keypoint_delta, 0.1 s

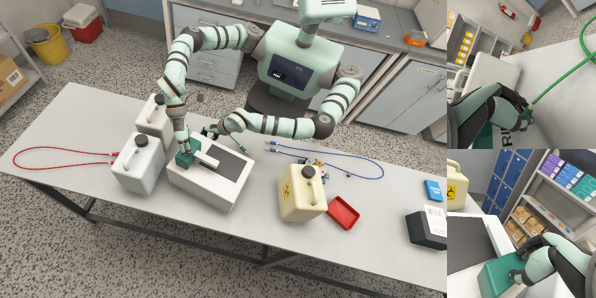R -50 650 406, 20 98 -3, 4 -4 -100, 26, tips 11 20 104, 20 59 105, 6 59 105. L 20 798 526, -15 96 -26, 87 0 -49, 11, tips 14 -29 105, 21 -52 106, 6 -52 105. Base. Camera 853, 9 85 52, 99 -11 0

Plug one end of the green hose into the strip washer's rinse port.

R498520495502500518503501494t505494501i500501500m499513504 L498503496504500498496500502t500500500i499498500m500499500 B500500500
